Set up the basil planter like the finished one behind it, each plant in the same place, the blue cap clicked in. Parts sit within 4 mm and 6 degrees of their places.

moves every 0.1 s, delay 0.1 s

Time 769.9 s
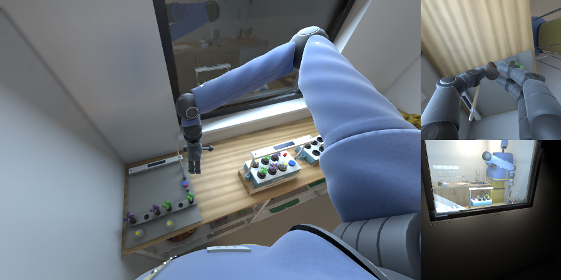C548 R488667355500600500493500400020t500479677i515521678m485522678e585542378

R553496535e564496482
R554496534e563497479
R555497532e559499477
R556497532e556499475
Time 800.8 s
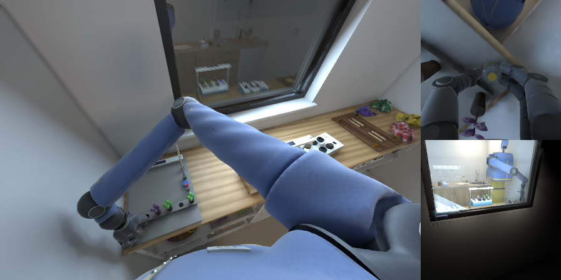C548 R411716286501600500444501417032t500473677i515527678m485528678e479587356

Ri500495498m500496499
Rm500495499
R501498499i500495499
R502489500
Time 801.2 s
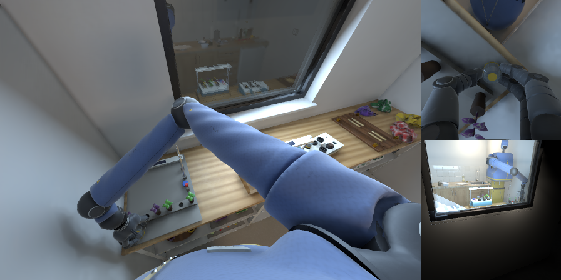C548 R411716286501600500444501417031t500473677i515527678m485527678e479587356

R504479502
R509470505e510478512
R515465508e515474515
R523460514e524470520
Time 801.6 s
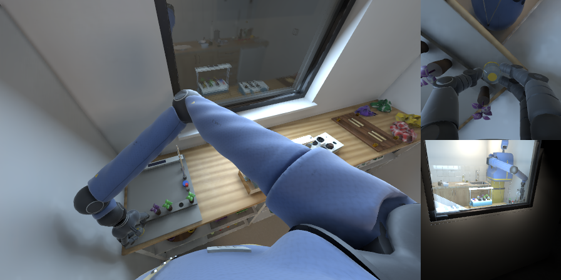C548 R415704288500600500444500417031t500473677i515527678m485527678e483579360

R529458519e532469523
R535459525e541468526
R540460529e549468527
R545463533e557468527
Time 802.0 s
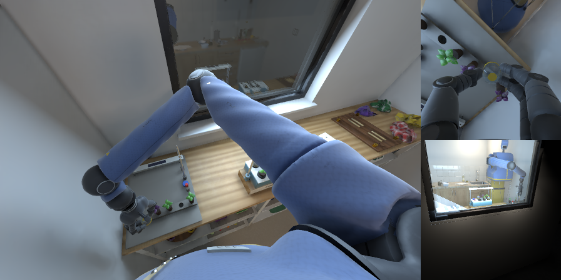C548 R429687299500600500444500417031t500473677i515527678m485527678e499565371

R547466534e560469524
R548470535e564471521
R548473536e568473518
R548474537e572475515
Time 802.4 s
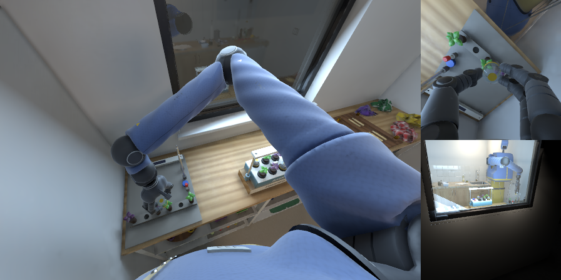C548 R450673314499600500444500417031t500473677i515527678m485527678e526551379

R548475538e573477510
R548478537e572478505
R549478537e575478501
R549478537e575480496
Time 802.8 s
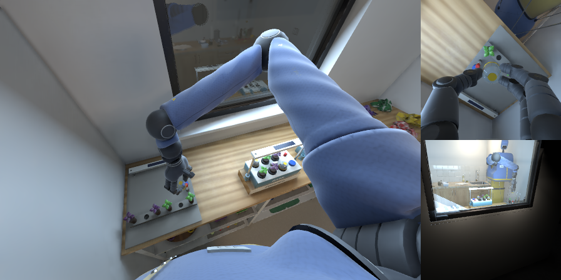C548 R471663330500600500444500417031t500473677i515527678m485527678e557542381

R549482537e575484492
R550488538500500499500e575490488
R550493539e573495485
R550499541e569500482
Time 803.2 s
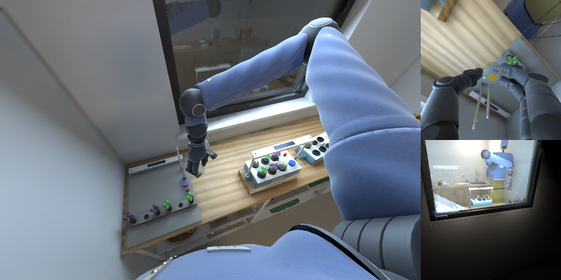C548 R493658347500600500444500417031t500473677i515527678m485527678e589536377

R549502542e565503480
R548504542e561504478
R548503542e555504477
R548503542e549504477
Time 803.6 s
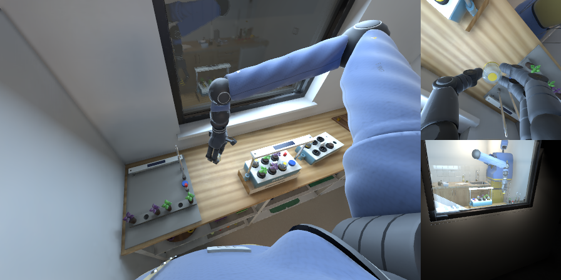C548 R515659366500600499444499417031t500473676i515527678m485527678e615537367

R548502542e547503476
R551502540e543506475
R553502538e542505474
R554502535e539505474
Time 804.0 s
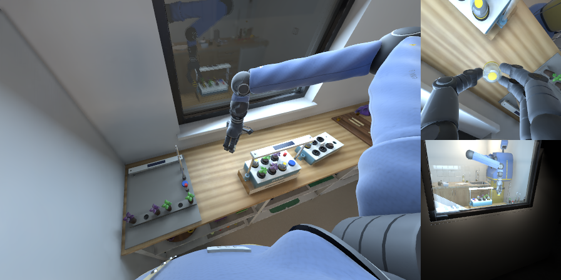C548 R537661384500600499444499417031t500473676i515527678m485527678e634539356

R556502532e536506474
R558502528e534504473
R559502525e533504472
R561501523e533506471
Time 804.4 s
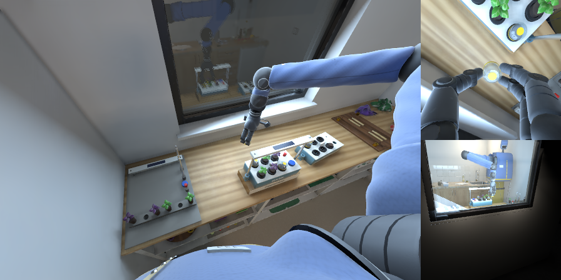C548 R563663397500600499444499417031t500473676i515527678m485527678e648540344

R561501521e529507473
R562502518e526507474
R563504515e523507475
R563505513e522507475
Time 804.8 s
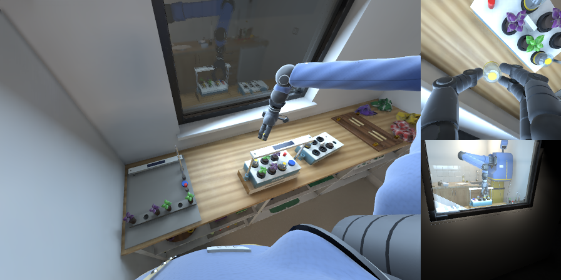C548 R587664405500600499444499417031t500473676i515527678m485527678e658542335

R563505512e521510476
R563506510e518508478
R564508508e516507479
R563509507e514508481
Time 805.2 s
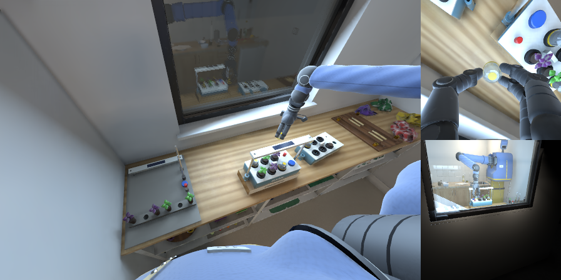C548 R618668410500600499444499417031t500473676i515527678m485527678e668546322

R564509506e512509484
R564510505e510508486
R564511504e507507490
R564512504e505507493
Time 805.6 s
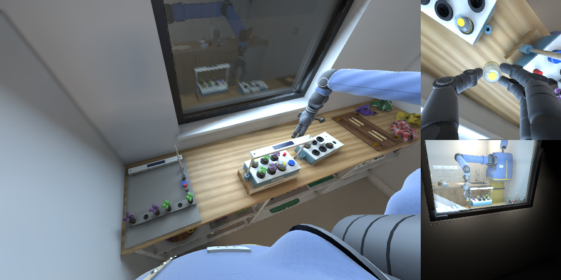C548 R647673413500600499444499417031t500473676i515527678m485527678e673549315

R563512503e504506495
R563512502e502507498
R563512501e498507504
R563512501e495507509
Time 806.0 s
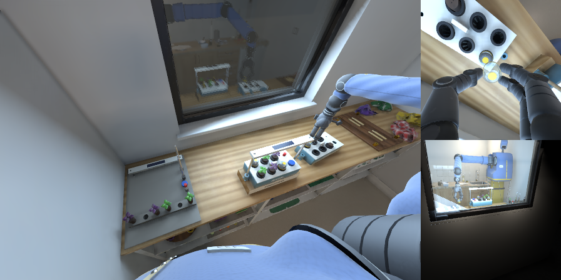C548 R675680414500600499444499417031t500473676i515527678m485527678e674552313

R562513502e493508514
R557512502e490511518
R551510502
R541508501
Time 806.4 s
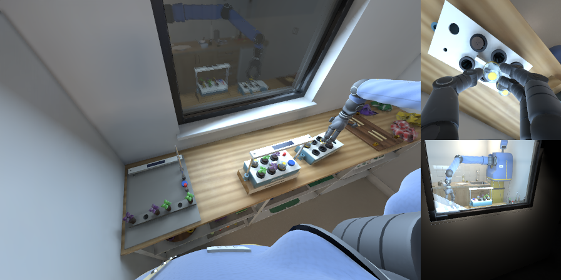C548 R700686415499600499444499417031t500473676i515527678m485527678e671555318

R532507500e488520518
R521505500e490522516
R513504499e490517514
R505500499e492512511
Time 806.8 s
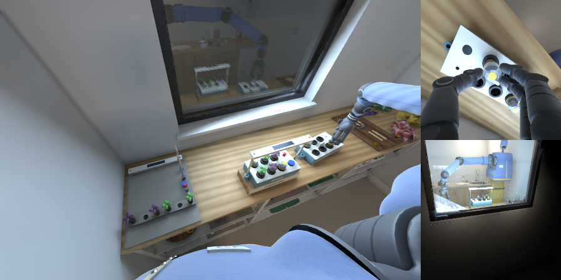C548 R711689415500600499444500417031t500473676i515527678m485527678e669561321

R500498499e492507509
hold
R498498498
hold
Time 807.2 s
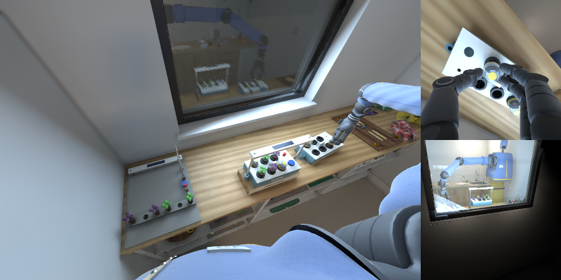C548 R712689415501600500444500417031t500473676i515527678m485527678e669561321

hold
R498498498
R497497497
hold
hold
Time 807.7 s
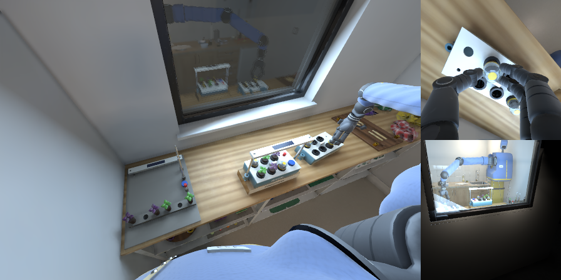C548 R711689415501600500444500417031t500473676i515527678m485527678e669561320

hold
hold
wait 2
R499503498
R500508498
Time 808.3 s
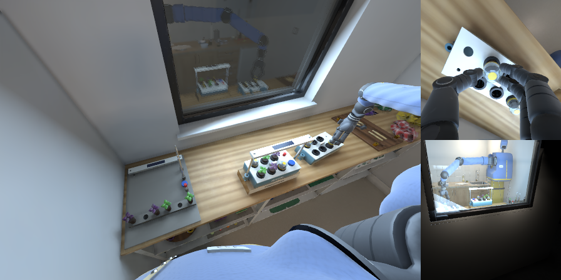C548 R712690415501600500444500417031t500473676i515527678m485527678e669561321

R499510498
R499508498
R498506498
R498504498t500504499i500496499m500496499
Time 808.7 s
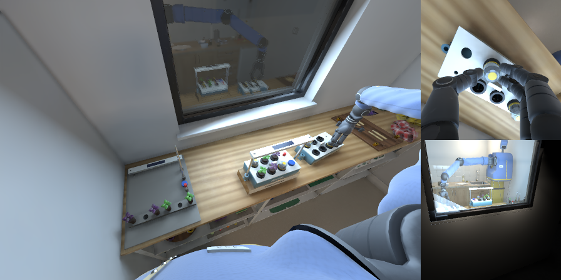C548 R712694415501600500444500417031t500473676i515527678m485527678e668563322

Rt500501500i500499500m500499500
Rt500499500i500501500m500501500
Rt500498500i500503500m500503500
Rt500497500i500504500m500504500
Rt500496500i500505500m500505500
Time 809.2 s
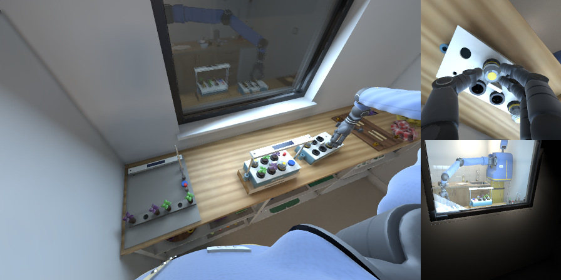C548 R712695415501600500444500417035t500471677i515528678m485529678e668564322

R499498498t500495500i500504500
Rm500502500
hold
hold
